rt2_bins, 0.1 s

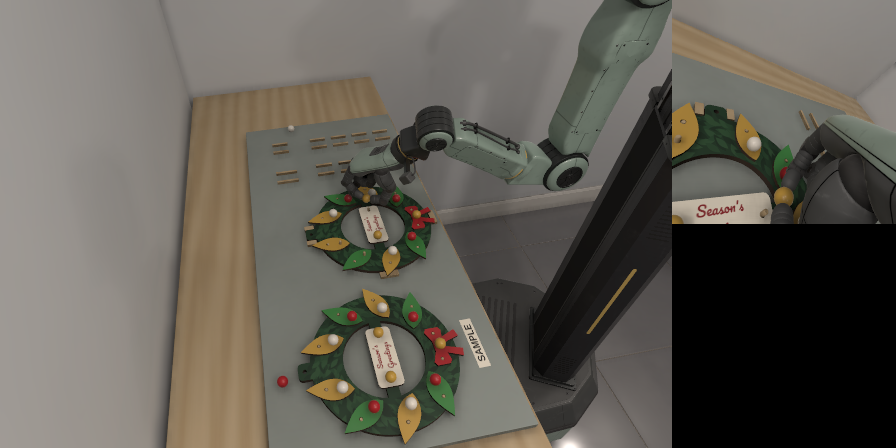R 492 151 915, 4 -1 -100, 98 -18 4, 6, tips 22 37 129, 24 72 130, 8 54 76, -13 51 68. Base. Camera 309 901 1636, 23 -65 -72, -95 -30 -3

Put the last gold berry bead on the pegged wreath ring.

0 126 129 124 128 128 128 255 129 128 128 128 128 128 128 128 128 128 128 128 128 128 128
